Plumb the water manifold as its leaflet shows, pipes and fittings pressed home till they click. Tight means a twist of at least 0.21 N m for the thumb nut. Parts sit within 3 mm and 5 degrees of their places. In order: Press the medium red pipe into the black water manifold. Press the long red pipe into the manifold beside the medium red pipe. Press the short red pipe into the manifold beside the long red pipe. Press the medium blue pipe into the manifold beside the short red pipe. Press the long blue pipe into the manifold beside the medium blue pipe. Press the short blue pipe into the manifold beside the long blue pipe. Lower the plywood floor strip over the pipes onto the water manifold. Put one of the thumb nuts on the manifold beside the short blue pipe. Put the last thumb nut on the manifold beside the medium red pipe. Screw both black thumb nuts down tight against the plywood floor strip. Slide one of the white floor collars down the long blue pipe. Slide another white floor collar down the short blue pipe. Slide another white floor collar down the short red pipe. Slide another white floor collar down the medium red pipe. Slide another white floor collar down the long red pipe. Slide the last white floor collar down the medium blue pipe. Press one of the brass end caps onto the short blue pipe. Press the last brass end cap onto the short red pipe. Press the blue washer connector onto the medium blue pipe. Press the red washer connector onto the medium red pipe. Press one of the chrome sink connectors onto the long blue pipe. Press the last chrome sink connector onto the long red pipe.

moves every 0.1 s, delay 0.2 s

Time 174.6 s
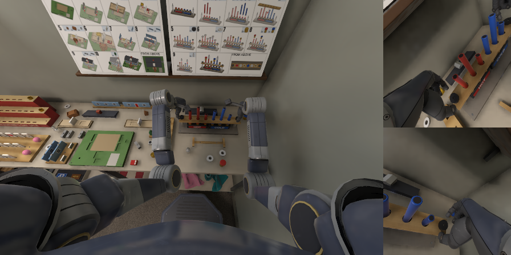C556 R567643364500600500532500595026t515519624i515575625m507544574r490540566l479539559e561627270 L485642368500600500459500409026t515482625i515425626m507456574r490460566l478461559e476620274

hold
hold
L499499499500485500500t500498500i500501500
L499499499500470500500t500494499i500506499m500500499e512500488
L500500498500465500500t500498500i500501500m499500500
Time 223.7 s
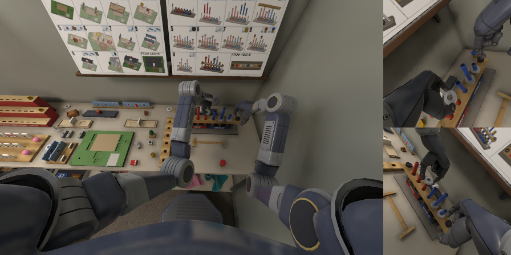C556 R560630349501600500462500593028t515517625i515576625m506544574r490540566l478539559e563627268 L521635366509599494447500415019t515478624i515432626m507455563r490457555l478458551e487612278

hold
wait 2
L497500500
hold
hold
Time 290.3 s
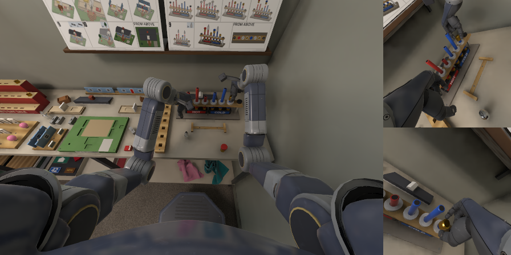C556 R553618377499600501512500599020t516523625i515570625m507544568r490540560l478540555e557615290 L492620352500600500444500417028t515483625i515424626m506457574r490460566l478460559e451622283

R503480498m500499504r500500502 L478510489500501500500
R510480497m500500502r500500502l500500502 L468514485500502500500
R522483496m500500501r500500502l500500502 L462516481500503500500
R535486494r500500502 L459516480500503500500
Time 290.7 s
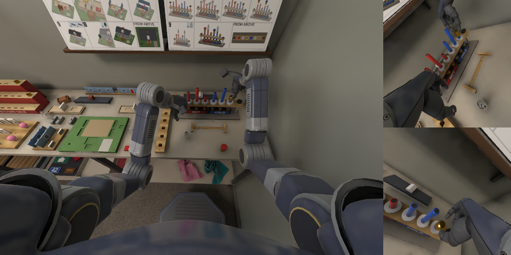C556 R555611377500600501512499599019t515523625i515570625m507543573r490540563l479539558e557612293 L483624348500600500443500418028t515483625i515424626m506457574r490460566l478460559e448626276

R537491493r500500502 L459516480500502500500
R529496494 L459516480499502500500
R518498496 L459515480499503500500
R507499498 L458515481500503500500
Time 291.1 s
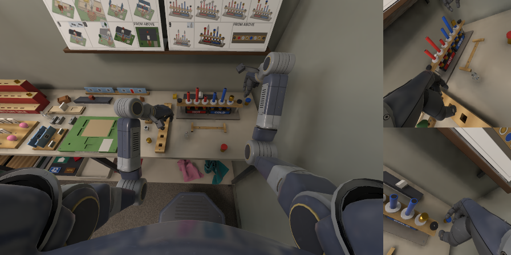C556 R569608374499600501512500599019t515523625i515570625m507543574r490540565l479538559e563610294 L465631339501600500440500420028t515483625i515424626m506457574r490460566l478460559e444631263

L461515482500502501500
L466514483500502501500
L475511487
L486508493
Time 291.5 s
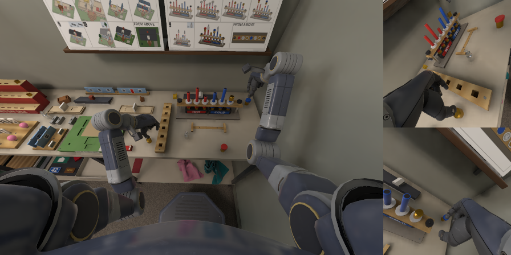C556 R572607374499600500512500599019t515523625i515570625m507543574r490540566l479538559e564610294 L448638331500600500437501422028t515483625i515424626m506457574r490460566l478460559e445632254

L494505496499500500500
hold
hold
R500499499
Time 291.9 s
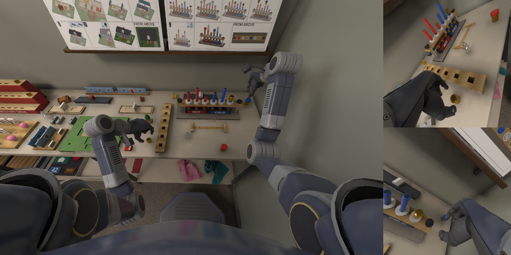C556 R571607374500600500512500599019t515523625i515570625m507543574r490540566l479538559e564610294 L444641329501600500437500423028t515483625i515424626m506457574r490460566l478460559e445633252

hold
L500503500t500494500i500506500
L499510500
L499514500t500494500i500506500
L499514499t500494500i500506500
L500510499t500494500i500506500
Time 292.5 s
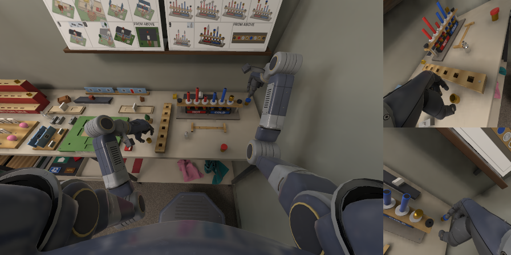C556 R571607374500600500512500599019t515523625i515570625m507543574r490540566l479538559e564610294 L444643330500600500437500423020t515478625i515429626m506457574r490460566l478460559e446633251

L500505499t500494500i500506500
Lt500494500i500506500
L500500499t500499499i500502499
Lt501493498i501508498m500500499r500500499
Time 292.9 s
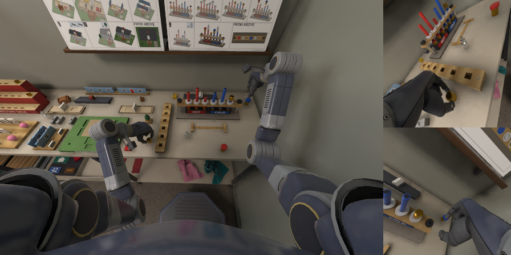C556 R571607374500600500512500599019t515523625i515570625m507543574r490540566l479538559e564610294 L443647330500600500437500423011t515472625i515435626m506457574r490460566l478460559e446633249

Lt501486496i502514496m500500497r500500497l500500498
Lt502481494i503517494l501500497
Lm500500497r500500497
Lt502481494i503517494m500500497r500500497l501499498
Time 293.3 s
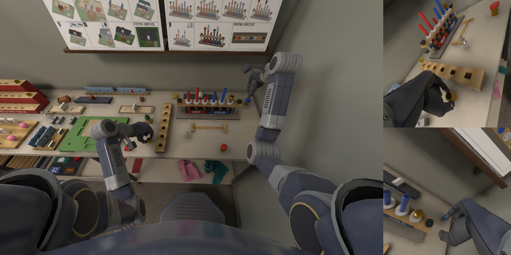C556 R571607374500600500512500599019t515523625i515570625m507543574r490540566l479538559e564610294 L443647330500600500437500423009t515471625i515437626m507456572r490460564l478460558e446633249

L501494500m500500497r500500497l501500498
L503484501i502518494m500500497r500500497l500500498
L511475504
L524470510500501501500m500500497r500500497l500500498
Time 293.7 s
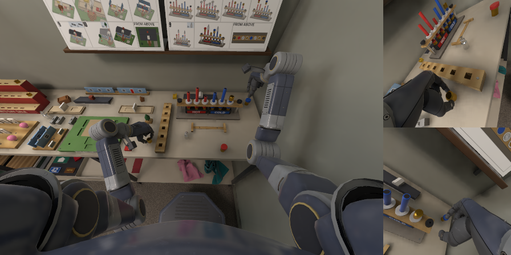C556 R571607374500600500512500599019t515523625i515570625m507543574r490540566l479538559e564610294 L444645330500600500437500423008t515470624i516437625m507456569r490460561l479460555e446633251

L534469514500502501500
L539470517500502500500m500500497r500499498l500499498
L541472519500502499500
L541474519500502499500
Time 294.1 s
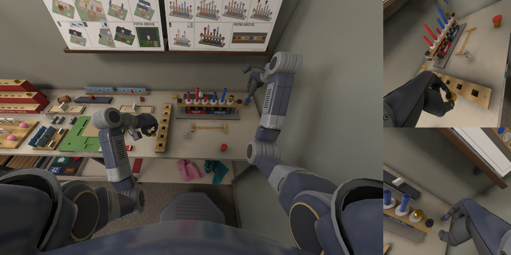C556 R571607374500600500512500599019t515523625i515570625m507543574r490540566l479538559e564610294 L453634334499600500436499424008t515470624i515437625m507456566r491460558l479460553e444632259

L541476520501502500500m500499499r499499499l500499499
L542477521501502500500
L542478522500502499500
L542478523500502499500r500498499
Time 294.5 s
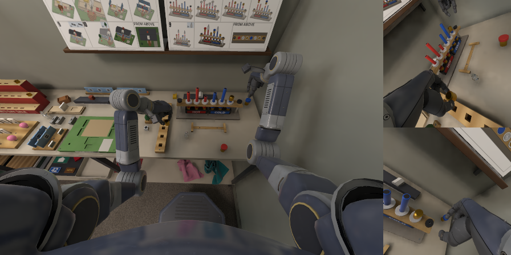C556 R571607374500600500512500599019t515523625i515570625m507543574r490540566l479538559e564610294 L474622344499600500433499426009t515470624i515437625m507456563r490459557l478459551e446625278

L542479524501502500500
L541480524501502500500
L541481525501502499500
L540483527501502499500
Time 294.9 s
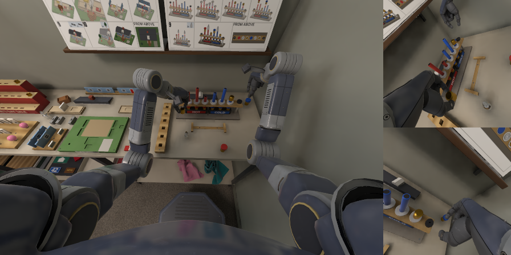C556 R571607374500600500512500599019t515523625i515570625m507543574r490540566l479538559e564610294 L493612355499600499431499428009t515470624i515437625m507455563r490457556l478458551e452615293

L538486530501502500500
L536489533
L530497531501501499500
L519508525501502499500
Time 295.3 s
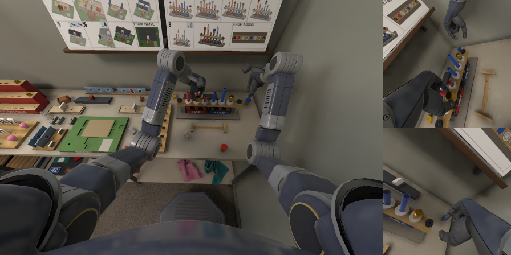C556 R571607374500600501512500599019t515523625i515570625m507543574r490540566l479538559e564610294 L511606368499600499428499430009t515470624i515437625m507455563r490457556l478458551e461602304

L508514516
L501514507
L498510501
hold
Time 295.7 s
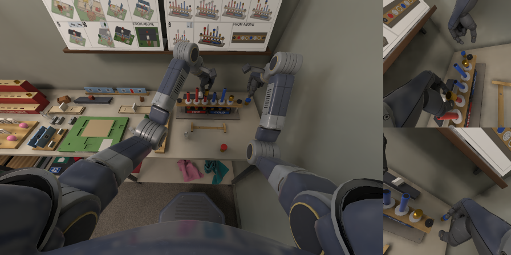C556 R571607374499600500512500599019t515523625i515570625m507543574r490540566l479538559e564610293 L519609378499600499427499432009t515470624i515437625m507455563r490457556l478458551e464598306

hold
hold
hold
hold
L499499499
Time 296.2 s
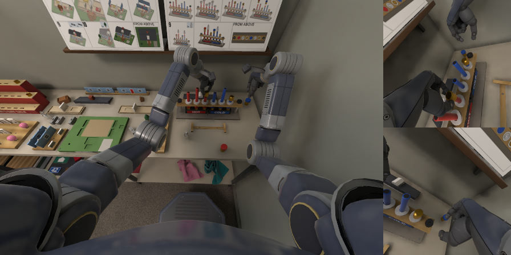C556 R571607374499600500512500599019t515523625i515570625m507543574r490540566l479538559e564610293 L518611378500600500427500432009t515470624i515437625m507455563r490457556l478458551e464599305

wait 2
L498501499500500499500
L497503499500500498500
L497505499t501482495
L498506499
L499507499
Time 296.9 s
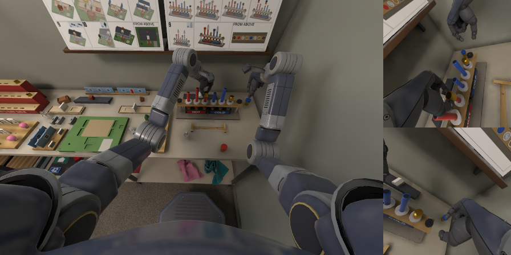C556 R571607374499600500512500599019t515523625i515570625m507543574r490540566l479538559e564610293 L518612378502600500427501432009t515470624i515437625m507455563r490457556l478458551e463600305

L499506499
L499503499
hold
hold
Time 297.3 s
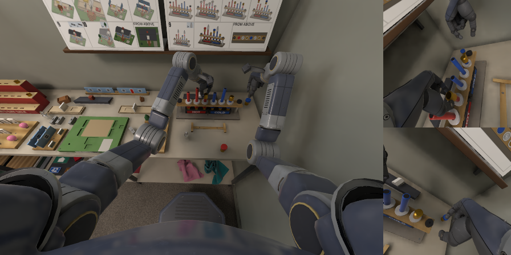C556 R571607374499600500512500599019t515523625i515570625m507543574r490540566l479538559e564610293 L518615378502600500427501432009t515470625i515437625m507455563r490457556l478458551e463601304

L499503499t502479493i504521493
L500507499t503469487i506530486
L499508499t503468487i505531486
L499508498t503471488i505529487
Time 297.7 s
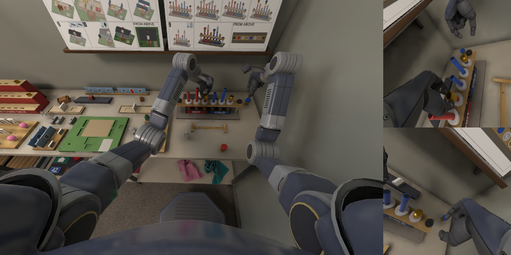C556 R571607374499600500512500599019t515523625i515570625m507543574r490540566l479538559e564610293 L518617378502600500427501431008t515470624i516437625m507455563r490457556l478458551e463602303

L499506498t502480493i503521492m500499499
L499508498t503479493i503522492
L499509499t504476491i505525490
L499508499t504473490i505527489
